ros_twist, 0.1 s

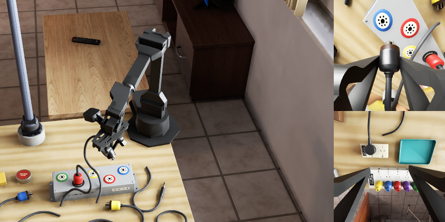R 396 -470 981, 0 0 -100, 1 100 0, 66. L 272 246 909, -14 -10 -98, 61 -79 -1, 30. Camera 1593 -9 2239, -72 25 -65, 29 96 5

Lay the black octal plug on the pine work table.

right_twist: {linear: {x: 0.000, y: 0.000, z: 0.000}, angular: {x: 0.00, y: 0.00, z: 0.00}}
right_gripper: {position: 0.066}
left_twist: {linear: {x: -0.076, y: 0.022, z: -0.025}, angular: {x: 0.79, y: -0.70, z: 1.10}}
left_gripper: {position: 0.020}
